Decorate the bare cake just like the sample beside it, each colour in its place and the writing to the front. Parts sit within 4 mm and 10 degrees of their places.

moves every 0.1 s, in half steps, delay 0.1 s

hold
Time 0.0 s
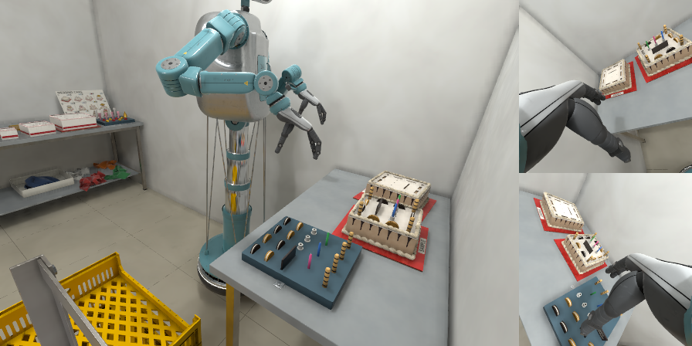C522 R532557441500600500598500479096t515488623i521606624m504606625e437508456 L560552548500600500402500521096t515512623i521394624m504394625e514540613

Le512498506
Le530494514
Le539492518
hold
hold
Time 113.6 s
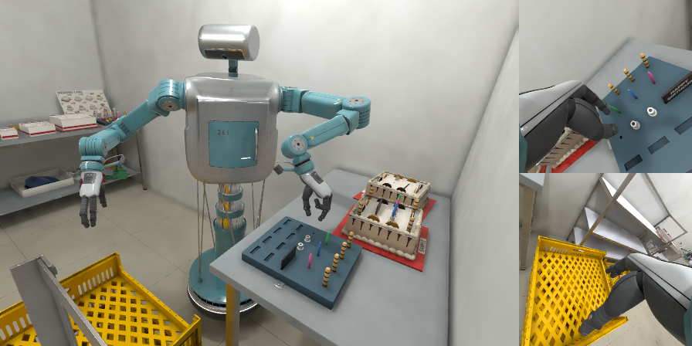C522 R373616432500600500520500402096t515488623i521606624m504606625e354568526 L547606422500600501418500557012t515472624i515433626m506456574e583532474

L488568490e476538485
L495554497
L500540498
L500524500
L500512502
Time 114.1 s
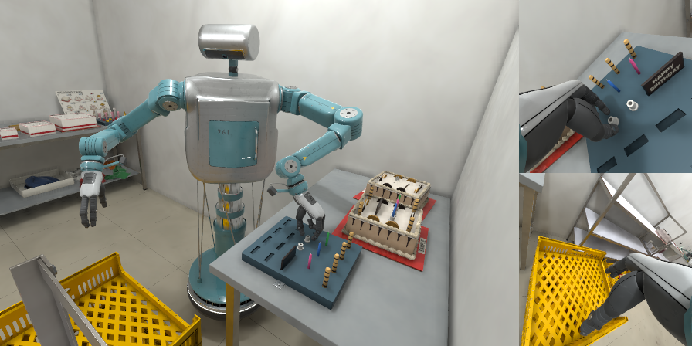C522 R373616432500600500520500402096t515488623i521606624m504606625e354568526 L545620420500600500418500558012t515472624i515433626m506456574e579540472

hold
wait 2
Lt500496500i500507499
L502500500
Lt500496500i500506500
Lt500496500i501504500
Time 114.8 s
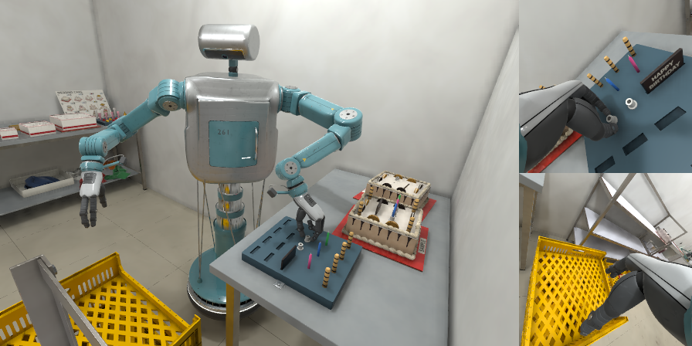C522 R373616432500600500520500402096t515488623i521606624m504606625e354568526 L546620420500600500418500558006t515469624i515439625m506456574e579540472

Lt500496500i501504500
Lt500496500i501505500
Lt500498499i500503499
Lt500495498i500507498m500500498
L500500500t501491497i501510496m500500497
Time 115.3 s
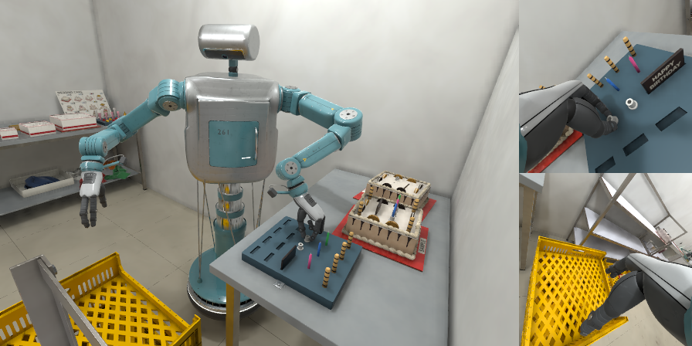C522 R373616432500600500520500402096t515488623i521606624m504606625e354568526 L546620420500600500418500558003t515468625i516442626m506456574e579540472

Lt501490497
L500492500t501489497i502510497m500500497
L500476500t501492498i501506498m500500497
L502456502t500495499i500503499m500500497
L505438503i500504499m500500497
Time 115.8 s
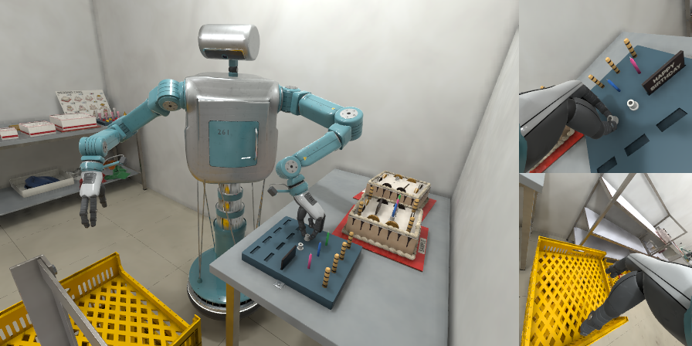C522 R373616432500600500520500402096t515488623i521606624m504606625e354568526 L546617420500600500418500558002t515467624i516443625m506456570e581538473

L515422511m500500497e526452517
L528412524500502500500e540442532
L543412537t501495499i501505498
L558422549502502500500t501494499i501506498
L570436558502502500500t501493498i501507497m500500498
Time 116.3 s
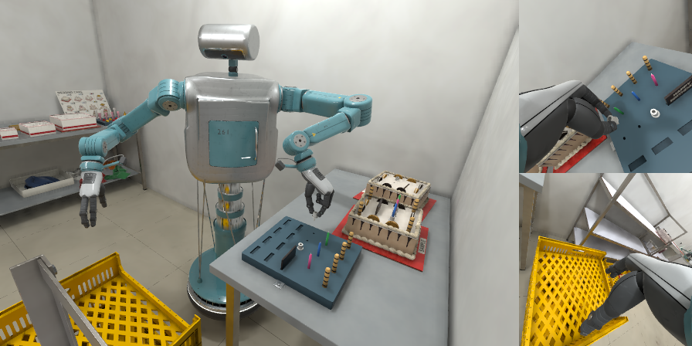C522 R373616432500600500520500402096t515488623i521606624m504606625e354568526 L553595426500600499419500559003t515467624i516442625m506456567e592525484

L576448563502504500500t501491498i501508498
L580458566t502490497i502509497m500500497
L583466568500502500500t502489497i502510497m500499498e551492618
L583472570500504500500t502490497
L584478572
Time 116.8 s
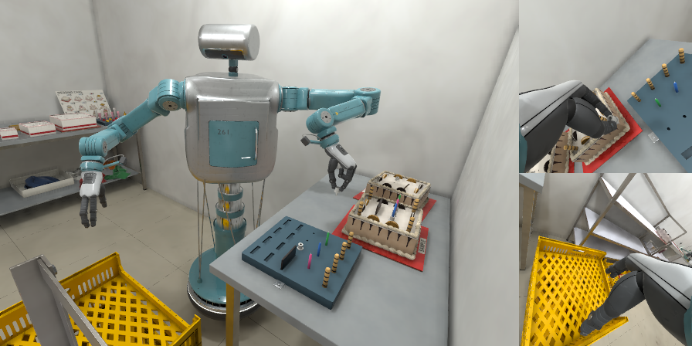C522 R373616432500600500520500402096t515488623i521606624m504606625e354568526 L574583444500600499421500561002t515466624i517443626m506455564e607523514

L586482573502502500500m500500499
L588486573502502500500
L587490571500504500500
L588492573500504500500
L586494573e467540618
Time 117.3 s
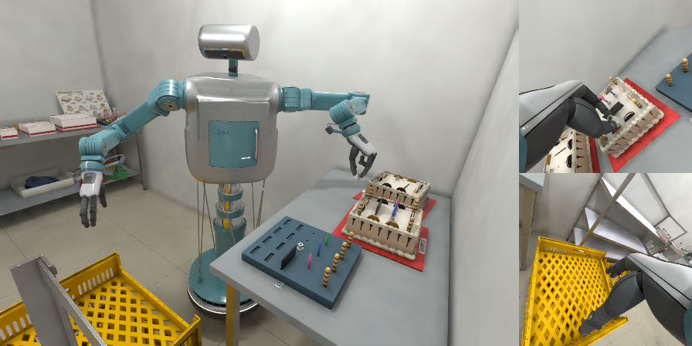C522 R373616432500600500520500402096t515488623i521606624m504606625e354568526 L599579465499600500423500564002t515466624i517443626m506455563e606531550

L586496573502502498500e461540601
L586498573502504500500
L588500573500504500500
L588502573500504498500
L588506573e461516554
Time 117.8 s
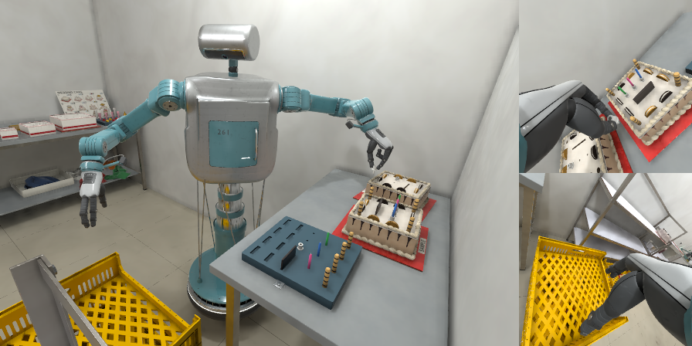C522 R373616432500600500520500402096t515488623i521606624m504606625e354568526 L620578482499600500425500566002t515466624i517443626m506455563e595539573

L586508573502502500500e466516542
L586512571500504500500e472516531
L586518571e479510523
L584524572e487506513
L579534568502502500500e492504508
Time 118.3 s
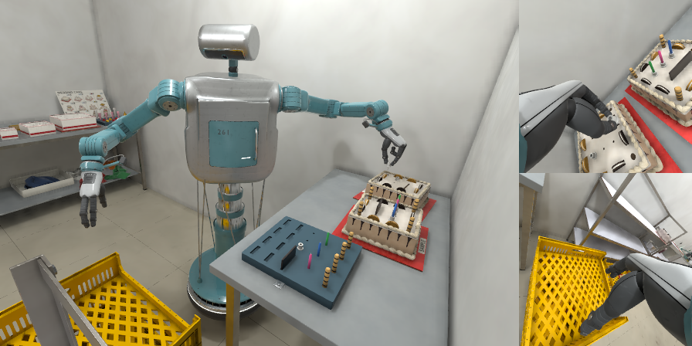C522 R373616432500600500520500402096t515488623i521606624m504606625e354568526 L643581502500600500426500568002t515466624i517443626m506455563e588542581

L573544562e496510501
L560552550500502498500
L543558536500502498500
L528554523
L514546509
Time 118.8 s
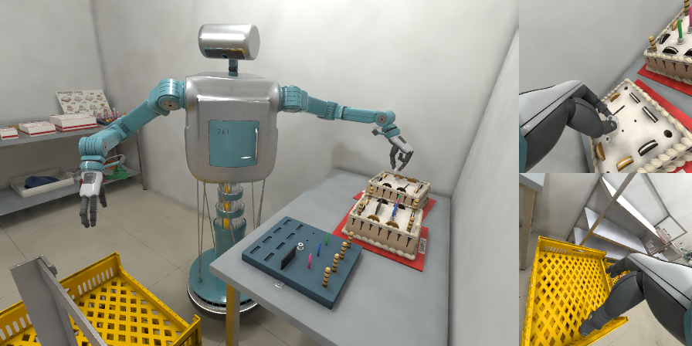C522 R373616432500600500520500402096t515488623i521606624m504606625e354568526 L659596516500600500428500569002t515466624i517443626m506455563e588545580

L505534503t502492497i500508497
L500520502t502495498i500505498
Lt502496499i500504499m500500502
Lm500501503
Lm500501503
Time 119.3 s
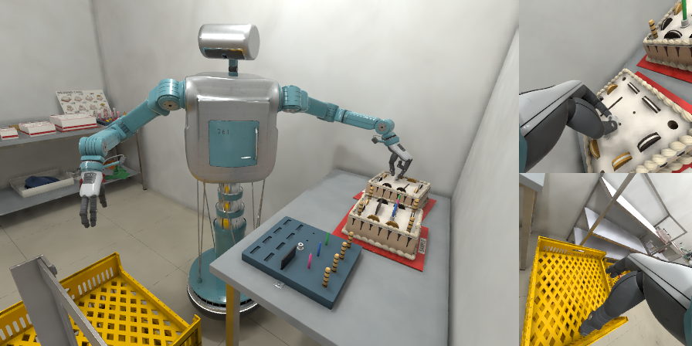C522 R373616432500600500520500402096t515488623i521606624m504606625e354568526 L660601516500600500428500569003t517467624i516442626m506455563e588546580

Lt500496499
hold
L500502500
L502504502
L504506501
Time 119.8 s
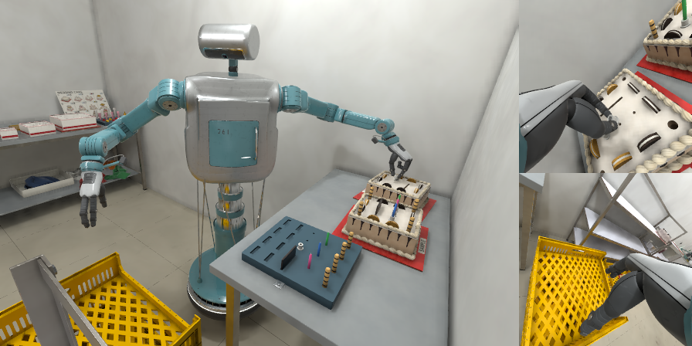C522 R373616432500600500520500402096t515488623i521606624m504606625e354568526 L660601516500600500428500569003t517467624i516442626m506456566e588546580

L502508500
L500510500
L500512500
L498512500
L498512500
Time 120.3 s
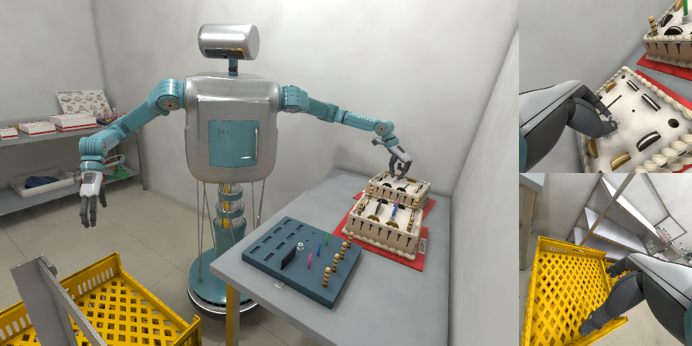C522 R373616432500600500520500402096t515488623i521606624m504606625e354568526 L660604516500600500428500569003t517467624i516442626m506456566e589546579

L498512500e500510498
L500512502
L500510502
hold
L498502500
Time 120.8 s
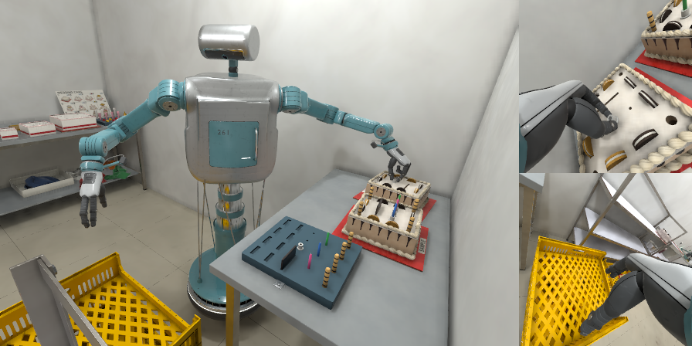C522 R373616432500600500520500402096t515488623i521606624m504606625e354568526 L660606517500600500428500569003t517467624i516442626m506456566e588548579

hold
Lt499496499i501505498m500500501
Lt499497499i500504499
Lt500499500i500501500
Lt501501500i500499500m500500499
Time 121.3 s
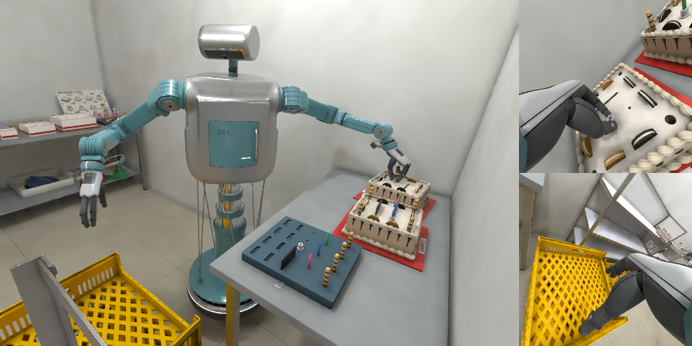C522 R373616432500600500520500402096t515488623i521606624m504606625e354568526 L660606517500600500428500569003t516467624i516442626m507456566e588548579

Lt501502500i500499500m500500499
L502498500t501502500i500498500
L502494500t500503500i499497500
L500488498t499505500i499493500m500500502
L497474497t499504500m500499503
L492460493500498500500t499502500m500500504
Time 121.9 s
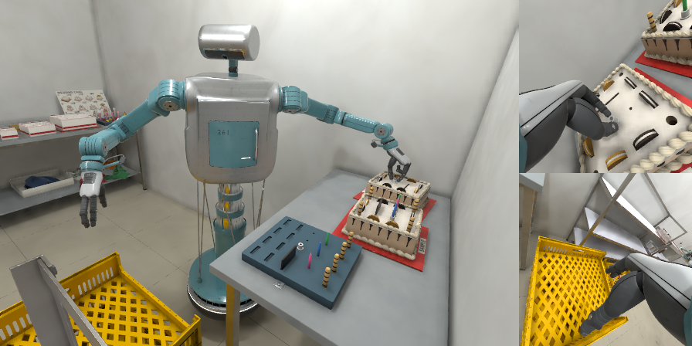C522 R373616432500600500520500402096t515488623i521606624m504606625e354568526 L660603516500600500428500569011t516472624i515435626m507456567e588547579

L477448480m500499504
L460446466m500500502e497490507
L441450448500498500500m500500502e497496505
L428458436m499500502
L421468432
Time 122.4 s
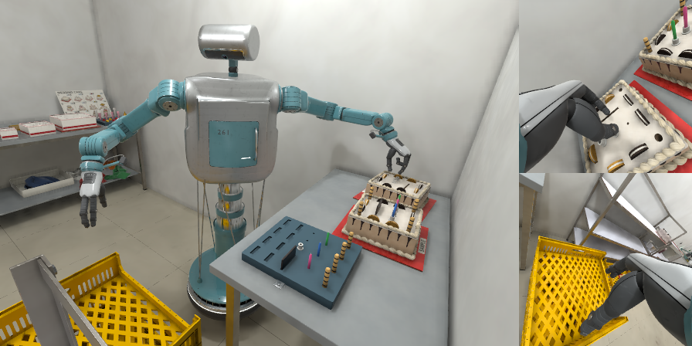C522 R373616432500600500520500402096t515488623i521606624m504606625e354569526 L650591508500600500426500568013t516473624i515433626m507456571e588544581

L419476430500498502500m500500502
L419482430i500501499e520498477
L418486428500496500500e524502470
L418488426m500500501
L418490428m500501501
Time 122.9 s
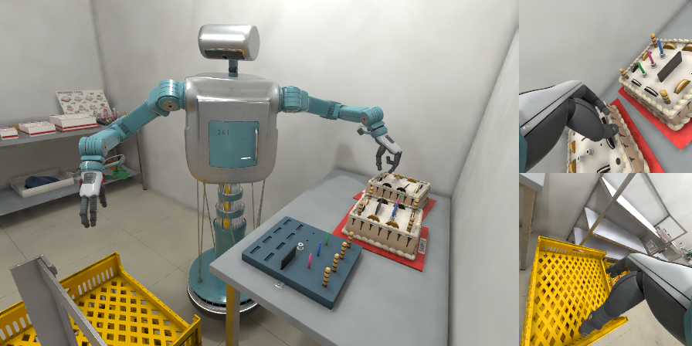C522 R373616432500600500520500402096t515488623i521606624m504606625e354568526 L626585487501600500425500566012t516473624i515434625m507456573e593542575

L418492428500498502500
L418494428498496502500e543478427
L418494426498496502500e543478419
L416496428500496500500
L416496428500496500500
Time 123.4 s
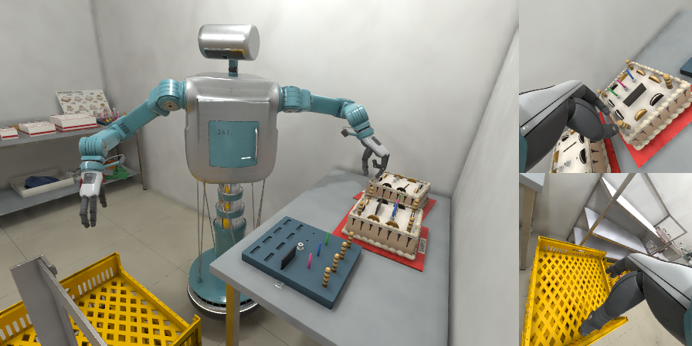C522 R373616432500600500520500402096t515488623i521606624m504606625e354568526 L604584468500600500423500564012t516473624i515434625m507457574e605535554

L418500426
L418500426500498502500
L416502428500496502500
L416504428
L416506427498496500500e476460366
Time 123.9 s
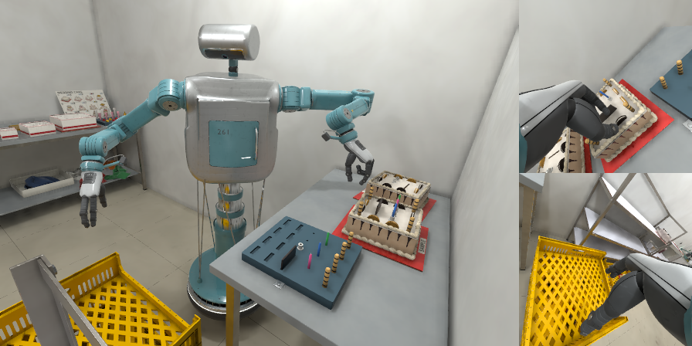C522 R373616432500600500520500402096t515488623i521606624m504606625e354568526 L582584448500600501421500561012t516473624i515434625m507457574e608523520

L418510426
L418512428500498500500
L417518430500498500500
L419522430
L421530430498498500500e434508406
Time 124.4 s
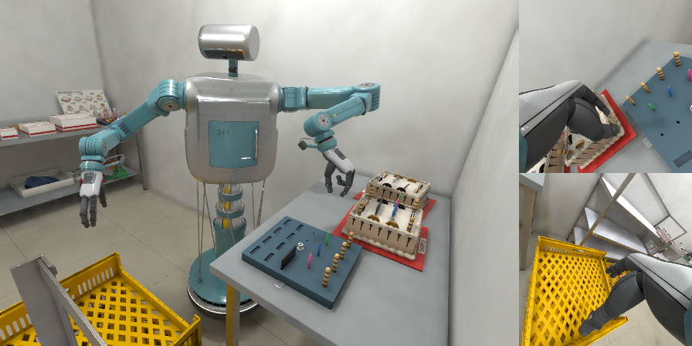C522 R373616432500600500520500402096t515488623i521606624m504606625e354568526 L562588431500600500420500559012t516473624i515434625m507457574e595519488

L424538433e427512414
L426550437500498500500
L432560443
L444570453
L459576464498500500500
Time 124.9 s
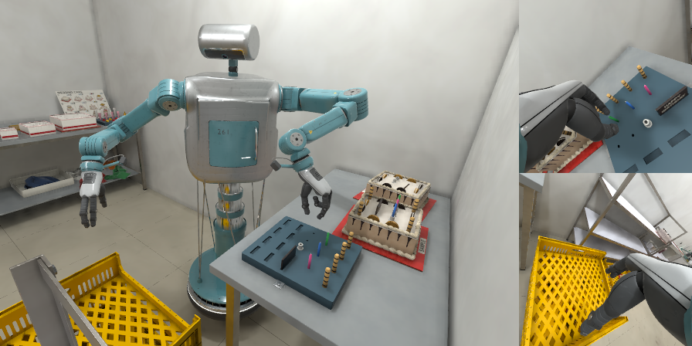C522 R373616432500600500520500402096t515488623i521606624m504606625e354568526 L543600414500600501418500558012t516473624i515434625m507457574e576527468

L477576479e462544478
L490568490e475536487
L497554497
L500538498
L500522500
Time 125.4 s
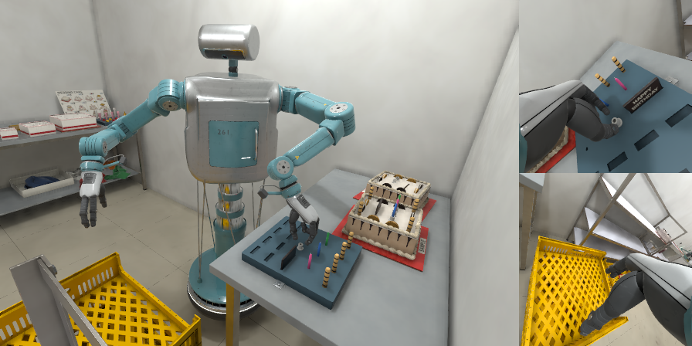C522 R373616432500600500520500402096t515488623i521606624m504606625e354568526 L538618410500600501418500558012t516473624i515434625m507457574e569537465

L500510500
hold
hold
Li500499500
Lt499495500i500504500
hold
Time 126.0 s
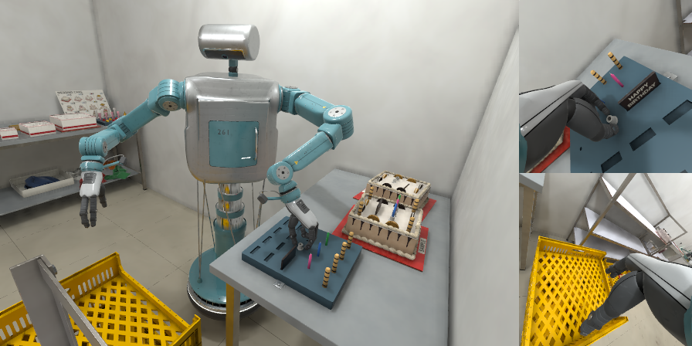C522 R373616432500600500520500402096t515488623i521606624m504606625e354568526 L538620410500600500418500558011t515472624i515434625m507457574e568537465

Lt500495500
Lt500496500i500504500
Lt500496500i500504500
Lt500496500
Lt500499500i500501500
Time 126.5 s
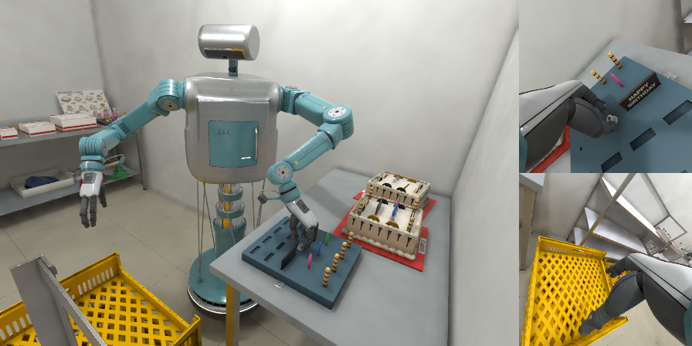C522 R373616432500600500520500402096t515488623i521606624m504606625e354568526 L538620410500600500418500558003t515466625i515440626m507457574e569537465

Lt501496499i501504499
Lt501492497i501508497m500500497
Lt501490497i502510497
L500490500m500500497
L500476500t501490497i502510497m500500497
L502454502t500493498i500506498m500500497
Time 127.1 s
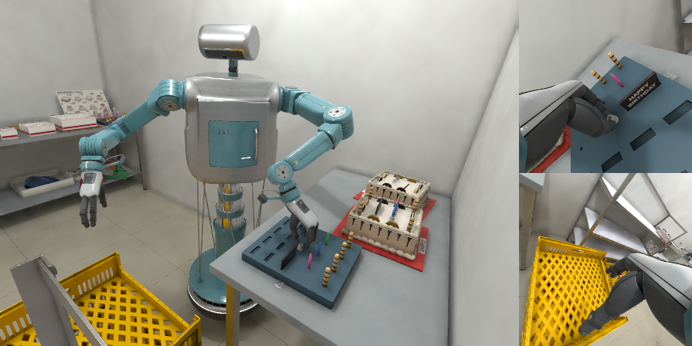C522 R373616432500600500520500402096t515488623i521606624m504606625e354568526 L539618410500600500418500558001t515465624i516441625m507457571e569536465

L505434505t500496499i500504499m500500497e518458506
L518420515m500500497e533446517
L530410526e548442530
L548414541500502500500m500499499e561444546
L561424552t501495498i501506498m500499499
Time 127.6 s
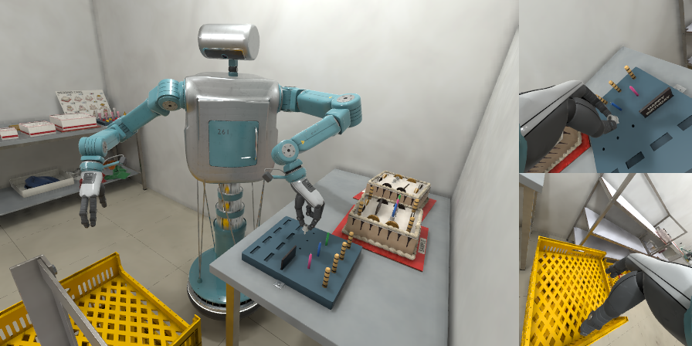C522 R373616432500600500520500402096t515488623i521606624m504606625e354568526 L545597415500600499419500558002t515465624i516440625m507456567e579523471

L571438560502502500500t500494498i501507498
L576450565502504500500t500493498i501508498m500500498
L581460570t500491498m500500497
L584466572502502500500t501490497i502509497e569488606
Re500502500 L584474573502502500500e560498614
